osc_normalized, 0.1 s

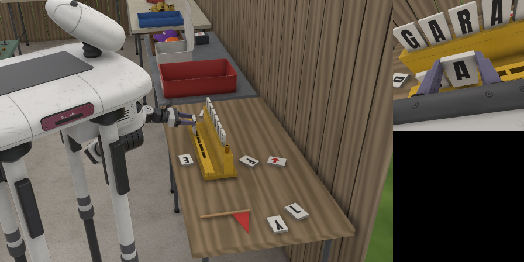R 790 315 127, 83 -50 -24, -52 -85 -5, 55. Base. Camera -350 -1081 1120, 55 66 -51, 76 -65 -2

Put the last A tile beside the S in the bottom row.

[0.022, -0.009, -0.013, 0.008, -0.005, 0.007, 0.18, 0.000, 0.000, 0.000]
